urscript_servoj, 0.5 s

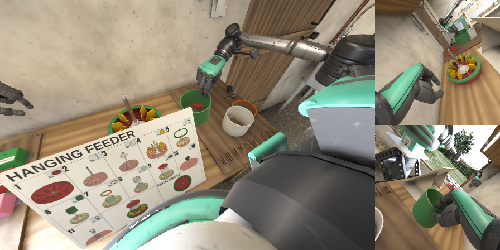R joints 94 75 -98 85 143 -91 -100, 396 -327 191, -8 26 -96, -28 92 27, 0, tips 15 40 124, 22 53 125, 5 52 125, -10 40 61, -21 40 55. L joints 79 54 -69 69 132 -75 -72, 557 230 240, 6 -34 -94, -16 93 -34, 5, tips 15 -33 125, 16 -61 126, 6 -44 75, -10 -40 66, -22 -39 60. Torso joints 321. Base. Head -31 50. Camera 88 -40 519, 50 -33 -80, -52 -85 3
servoj([1.6458, 1.3088, -1.7184, 1.4821, 2.4975, -1.5939, -1.7491]) # right
rq_move(255) # right
set_thumb([0.015, 0.040, 0.124]) # right
set_index([0.022, 0.053, 0.125]) # right
set_middle([0.005, 0.052, 0.125]) # right
set_ring([-0.010, 0.040, 0.061]) # right
set_little([-0.021, 0.040, 0.055]) # right
servoj([1.3826, 0.9338, -1.1966, 1.1961, 2.2989, -1.3023, -1.2517]) # left
rq_move(243) # left
set_thumb([0.015, -0.033, 0.125]) # left
set_index([0.016, -0.061, 0.126]) # left
set_middle([0.006, -0.044, 0.075]) # left
set_ring([-0.010, -0.040, 0.066]) # left
set_little([-0.022, -0.039, 0.060]) # left
set_torso([0.321])
set_base([0.000, 0.000, 0.0000])
set_head([-0.5487, 0.8781])

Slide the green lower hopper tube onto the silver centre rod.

servoj([1.7942, 1.2649, -1.6811, 1.6488, 2.5443, -1.3413, -1.3684]) # right
set_thumb([0.018, 0.061, 0.114]) # right
set_index([0.020, 0.040, 0.120]) # right
set_middle([0.005, 0.039, 0.118]) # right
set_ring([-0.010, 0.041, 0.057]) # right
set_little([-0.021, 0.041, 0.052]) # right
servoj([1.3892, 0.9358, -1.1950, 1.1988, 2.2985, -1.3053, -1.2462]) # left
set_thumb([0.015, -0.033, 0.124]) # left
set_index([0.015, -0.062, 0.126]) # left
set_middle([0.006, -0.044, 0.074]) # left
set_little([-0.021, -0.039, 0.060]) # left
set_torso([0.318])
